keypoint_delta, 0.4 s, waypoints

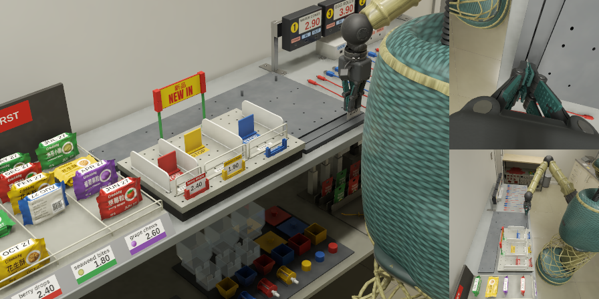R 331 961 1786, 0 100 -1, -66 1 76, 1. Camera 975, -2 52 85, 100 4 0

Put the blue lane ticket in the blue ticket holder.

R443455445496500504502500497
